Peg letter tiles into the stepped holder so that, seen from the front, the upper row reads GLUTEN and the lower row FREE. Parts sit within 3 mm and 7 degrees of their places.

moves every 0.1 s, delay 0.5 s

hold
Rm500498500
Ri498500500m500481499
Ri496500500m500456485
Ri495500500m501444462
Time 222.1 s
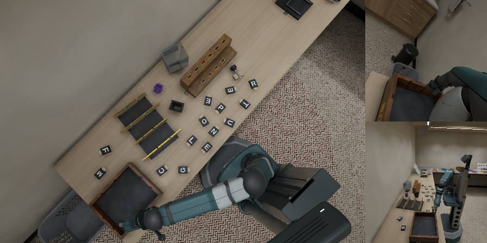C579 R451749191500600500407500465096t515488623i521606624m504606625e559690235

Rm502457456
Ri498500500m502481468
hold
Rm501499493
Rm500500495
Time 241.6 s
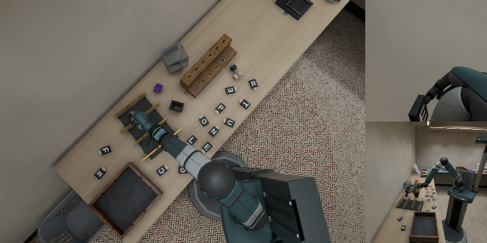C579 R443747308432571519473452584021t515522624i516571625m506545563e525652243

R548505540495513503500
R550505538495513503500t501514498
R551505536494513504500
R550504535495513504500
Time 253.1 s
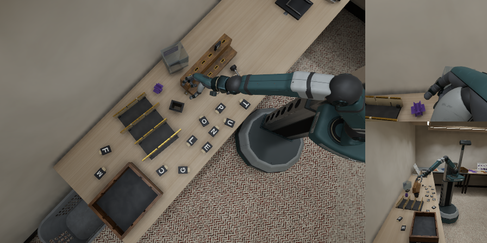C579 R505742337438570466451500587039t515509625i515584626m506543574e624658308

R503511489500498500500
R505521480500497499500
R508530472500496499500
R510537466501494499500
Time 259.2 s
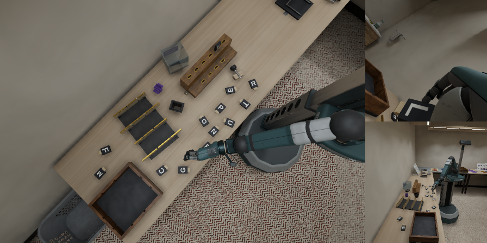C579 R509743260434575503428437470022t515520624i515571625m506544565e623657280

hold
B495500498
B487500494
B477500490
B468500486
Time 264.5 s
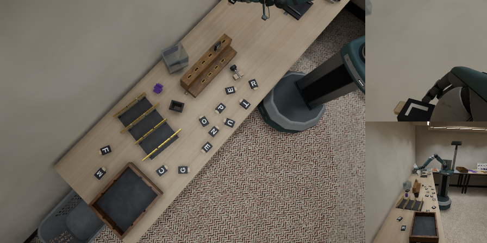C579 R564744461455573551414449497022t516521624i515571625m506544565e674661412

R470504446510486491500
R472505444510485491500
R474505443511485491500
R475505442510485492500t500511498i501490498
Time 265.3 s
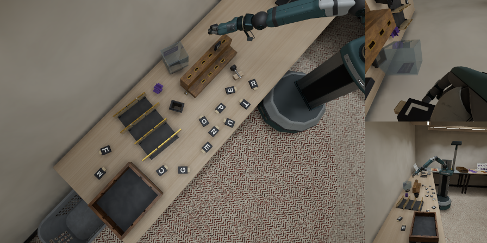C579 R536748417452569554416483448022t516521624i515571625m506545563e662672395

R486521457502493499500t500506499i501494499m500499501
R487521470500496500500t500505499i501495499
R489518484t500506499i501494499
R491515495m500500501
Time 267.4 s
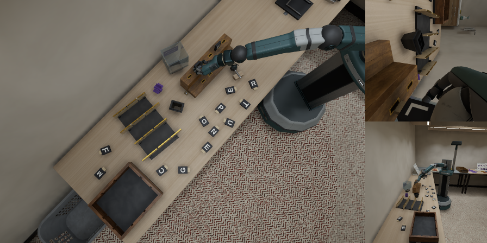C579 R519766379445567550433500426022t515521624i515571625m506545564e650701381

R500502500
hold
hold
Rt500504500i500497500
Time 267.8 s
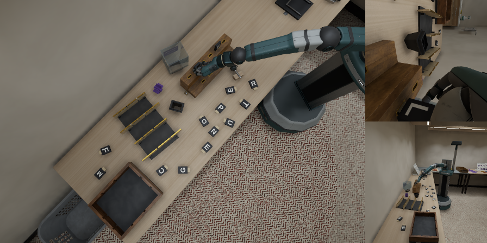C579 R519769379445567550433501426022t515521624i515571625m506545564e650703381

Rt501500500i501500500
Rt500498500i500502500
Rt500496500i500504500
R501499500t500493500i500507500m500499502
R502497500t500495500i500506500m500499505
R505494497m500499507
R508490495m500500506
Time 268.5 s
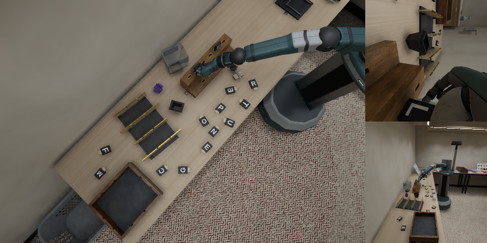C579 R520770379445567550433500426024t515520625i516572625m506545564e649704381

R513485498498501501500m500500505
R518483505496503503500t500496500i500505500
R523484518492507506500
R527486530488511508500t500496500m500500501
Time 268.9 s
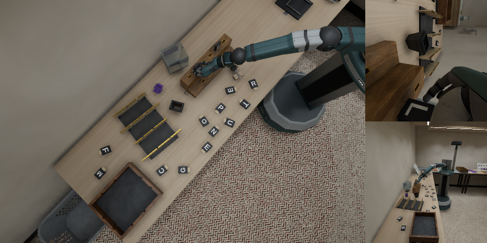C579 R520769379445567550433500426032t515514625i516579625m506544568e650701381

R531488541485514509500
R534489547484515510500
R536490548483515511500
R538491547483515511500
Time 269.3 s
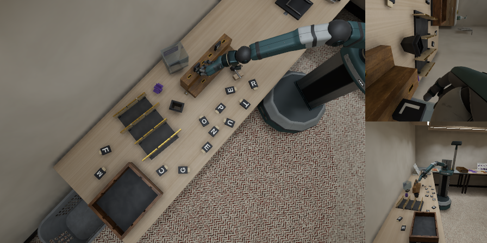C579 R527763380444567549431494428035t515512625i515582625m506543574e654685382

R539491546483514510500
R539490545483514510500
R540491542483513509500
R542492540483513509500
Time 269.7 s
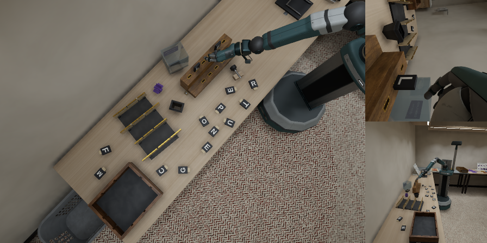C579 R540757397443569544421469448039t515510624i515584625m506543574e662671390

R543496539483513509500
R545501538482513509500
R546508536482513508500
R548514534481513507500
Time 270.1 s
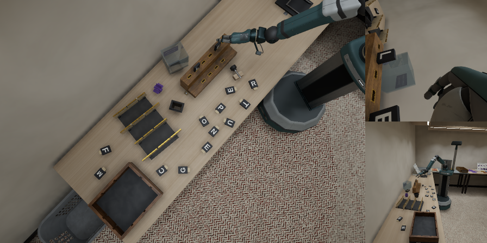C579 R557753415441571538420446476039t515509624i515584625m506543574e669661397

R549518533481513507500
R550520531481513507500
R551521528480514506500
R551521525479514506500
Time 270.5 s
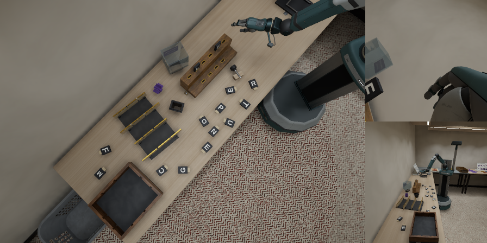C579 R576752431437572530426433508039t515509624i515584625m506543574e675657404

R552522522479514505500
R551522519479514504500
R546520516481513504500
R539517513483512503500
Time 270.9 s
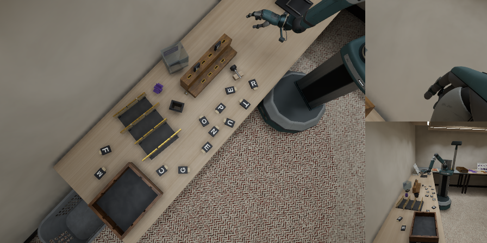C579 R597759443434572521438432541039t515509624i515584625m506543574e678657412

R528513509488509502500
R517508505493506501500
R508504503496503500500
hold
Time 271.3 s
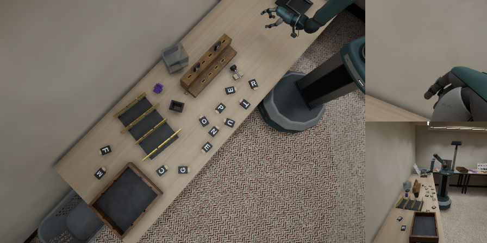C579 R619767451432572512455446571039t515509624i515584625m506543574e681659421

hold
R500500500
B500500501
B500500510
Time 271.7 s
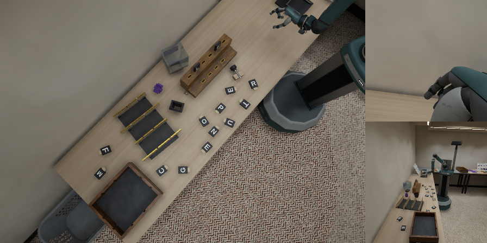C579 R629772454431572508466457584039t515509624i515584625m506543574e682660424

B500500526
B500500543
R500500499 B500500556
R500500499 B500500563
B500500563
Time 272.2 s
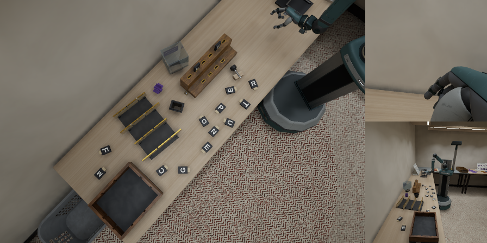C579 R629772453431572507465458584039t515509624i515584625m506543574e682660424

B500500557
B500500546
B500500530
B501500513
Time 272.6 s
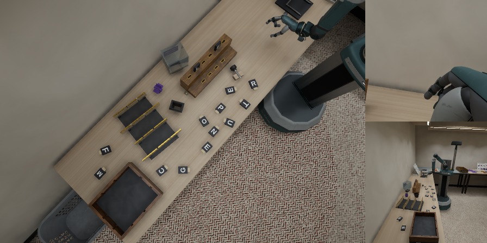C579 R621772433431572496452458577039t515509624i515584625m506543574e678660413

R500500501 B505500504
B512500505
B521500510
B530500516
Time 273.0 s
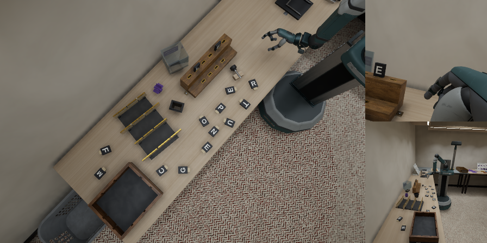C579 R616772415432572487442458569039t515509624i515584625m506543574e676660403

B538501521
R499500499 B545501525
B552501527
B558502530
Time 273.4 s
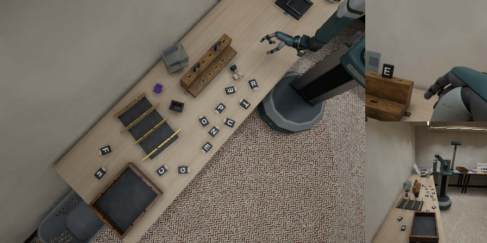C579 R612772410432572485441458569039t515509624i515584625m506543574e672660398

B562502534
B565502534
B568502535
B569503537
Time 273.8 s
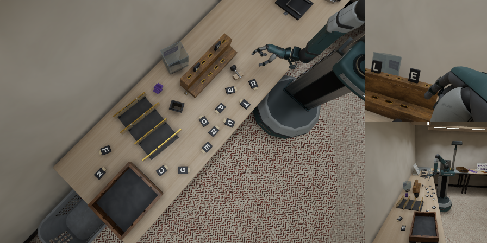C579 R597772387433572480436458564039t515509624i515584625m506543574e658660380

B569503537
B568502534
B567502533
B563502533
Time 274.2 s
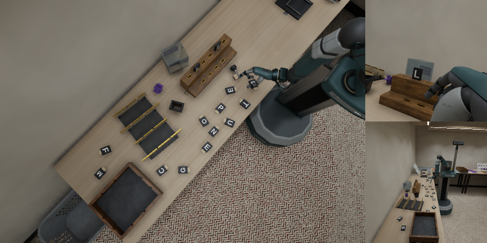C579 R578772351436572473429458557039t515509624i515584625m506543574e639660351

B558502531
B552502527
R501500501500500500500 B547501524
B539501519
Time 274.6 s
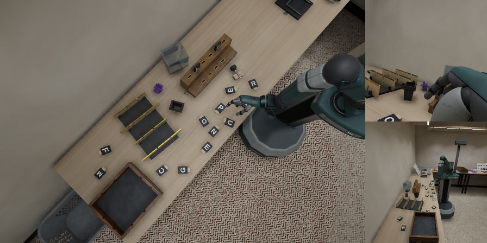C579 R562772312439572467424458549039t515509624i515584625m506543574e623660318

B531501517
B523501513
R500499501 B515501506
hold
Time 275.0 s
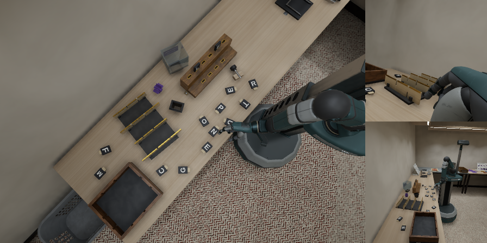C579 R553772279442572462420458542039t515509624i515584625m506543574e613660291

hold
hold
hold
hold
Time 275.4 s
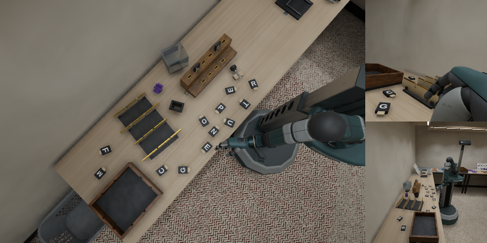C579 R550772265444572460418458539039t515509624i515584625m506543574e609660279

hold
hold
R499503503498501499500 B500500500
R498508507496503497500
